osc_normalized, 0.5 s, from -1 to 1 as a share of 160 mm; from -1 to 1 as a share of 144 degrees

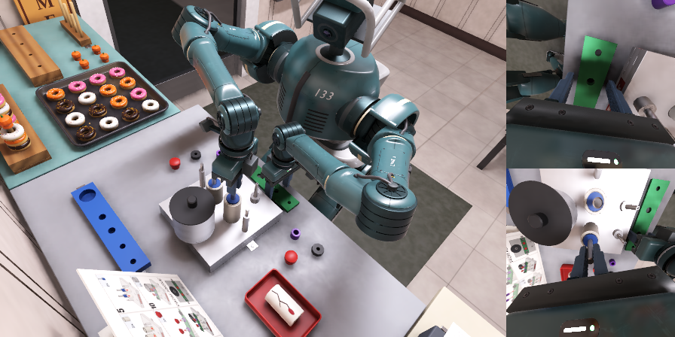R 419 86 169, 0 0 -100, -93 -36 0, 11. L 253 84 22, -1 1 -100, 100 3 -1, 60. Base. Camera 716 426 771, -46 -45 -76, -76 64 8

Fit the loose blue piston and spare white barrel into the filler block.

[0.000, 0.002, -0.048, 0.000, 0.000, 0.000, 1.00, -0.001, -0.003, -0.047, 0.000, 0.000, 0.000, -0.09, 0.000, 0.000, 0.000]
